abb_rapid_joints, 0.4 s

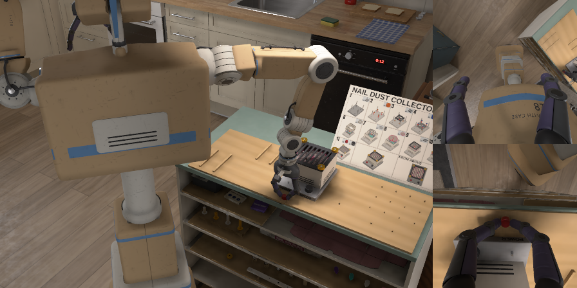R joints 41 89 -129 111 -3 -22 48, 32 -500 27, 0 0 -100, 72 69 0, 14, tips 0 -14 146, 0 16 146. L joints 157 2 -108 93 -71 67 -89, 275 72 558, 0 0 -100, 0 -100 0, 126, tips 0 75 146, 0 -74 147. Torso joints 703. Base. Camera -1206 6 1148, 81 -17 -56, -22 -97 -2
T_ROB_R: MoveAbsJ [40.9,88.9,-128.7,110.8,-2.5,-21.6,47.9], vmax, fine, tool0;
T_ROB_R: g_MoveTo 13.6;
T_ROB_R: Set_thumb [0.0,-14.2,146.0];
T_ROB_R: Set_index [0.0,16.0,146.2];
T_ROB_L: MoveAbsJ [157.4,2.2,-108.3,92.8,-70.7,66.5,-88.8], vmax, fine, tool0;
T_ROB_L: g_MoveTo 126.1;
T_ROB_L: Set_thumb [0.0,74.6,146.0];
T_ROB_L: Set_index [0.0,-74.0,146.6];
Set_torso [703.0];
Set_base [0.0,0.0,0.0];

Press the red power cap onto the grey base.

T_ROB_R: MoveAbsJ [41.2,89.6,-128.4,111.4,-3.1,-21.7,47.6], vmax, fine, tool0;
T_ROB_R: g_MoveTo 0.2;
T_ROB_R: Set_thumb [0.0,-8.1,143.7];
T_ROB_R: Set_index [0.0,7.7,143.4];
